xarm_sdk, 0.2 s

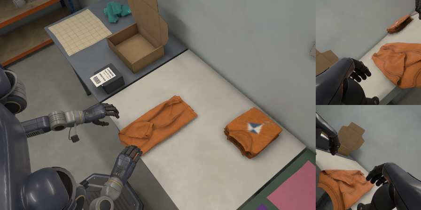R 309 -91 89, 56 32 -76, 66 39 64, 56, tips 15 11 125, 21 82 125, 4 83 125, -13 83 121, -27 85 109. L 342 131 62, 47 -10 -87, -85 21 -48, 50, tips 15 -14 124, 21 -79 125, 4 -79 125, -13 -80 122, -27 -81 110. Base. Camera 237 -507 1046, 27 48 -83, 80 -60 -8
right.set_servo_cartesian([309.2, -90.6, 89.0, 139.8, 0.1, 120.3])
right.set_gripper_position(496)
right.move_thumb(14.8, 11.4, 124.5)
right.move_index(20.8, 82.1, 125.4)
right.move_middle(4.2, 82.7, 125.3)
right.move_ring(-12.6, 83.0, 121.5)
right.move_little(-27.5, 85.0, 109.0)
left.set_servo_cartesian([342.0, 130.9, 61.6, -151.1, 1.1, -103.3])
left.set_gripper_position(441)
left.move_thumb(15.2, -14.4, 124.4)
left.move_index(21.2, -79.2, 125.2)
left.move_middle(4.1, -79.2, 125.4)
left.move_ring(-12.8, -80.0, 121.6)
left.move_little(-27.0, -81.4, 109.6)
base.move(0.0, 0.0, 0.0)

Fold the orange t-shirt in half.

right.set_servo_cartesian([309.2, -90.4, 89.2, 139.9, 0.1, 120.3])
right.set_gripper_position(497)
right.move_thumb(15.0, 11.8, 124.4)
right.move_index(20.8, 82.7, 125.5)
right.move_middle(4.2, 82.6, 125.3)
right.move_ring(-12.6, 82.8, 121.4)
right.move_little(-27.5, 85.0, 108.9)
left.set_servo_cartesian([332.8, 116.0, 69.2, -146.7, 0.8, -108.5])
left.move_thumb(15.2, -14.3, 124.4)
left.move_ring(-12.7, -80.1, 121.6)
left.move_little(-27.0, -81.6, 109.5)
base.move(0.2, 0.0, 0.0)
